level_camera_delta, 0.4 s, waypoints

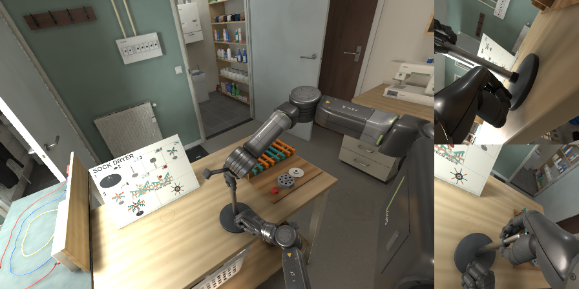R -25 562 533, 0 100 0, -23 0 97, 13, tips 13 33 124, 25 60 125, 6 61 124, -9 40 59, -21 39 53. L -15 738 479, -64 74 19, 37 52 -77, 0, tips 21 -44 80, 17 -51 125, 6 -43 75, -10 -40 66, -22 -38 60. Base. Camera 758, -8 56 82, 99 15 0

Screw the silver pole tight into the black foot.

R499500501500476500487t500503499i500499499m500500500r499500500l500500500 L498509498498500499500t500500500i501504498m500500501r500500500l500500500 B500500500
